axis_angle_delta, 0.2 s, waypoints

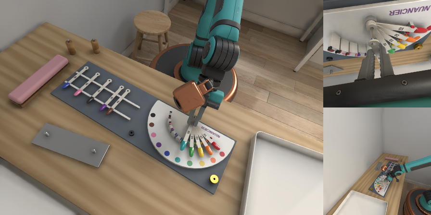R 611 -19 78, 55 -11 -83, 21 98 0, 11. Camera 959 -98 653, -55 -5 -84, -20 98 7

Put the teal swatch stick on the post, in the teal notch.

position: 0.0 0.0 -2.3; rotation: 0.11 -0.46 -0.88 0.2; gripper: 0.7
